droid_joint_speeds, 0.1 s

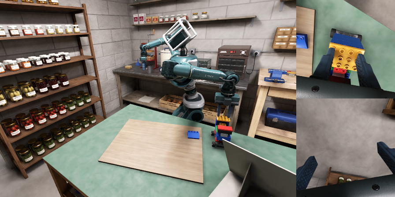R joints -21 131 27 110 -54 78 -146, 396 -309 218, 0 0 -100, 0 100 0, 110. L joints 139 61 48 112 71 81 80, -162 529 147, 1 0 -100, -98 19 -1, 40. Torso joints 361. Base. Camera 136 1304 597, 13 -90 -41, -99 -13 -5

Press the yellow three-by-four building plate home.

[0.00, 0.01, 0.01, 0.00, 0.01, 0.00, 0.00, 0.00, 0.01, 0.04, 0.14, 0.03, 0.07, -0.14, -0.01, 0.64, -0.001, 0.000, 0.000, 0.00]
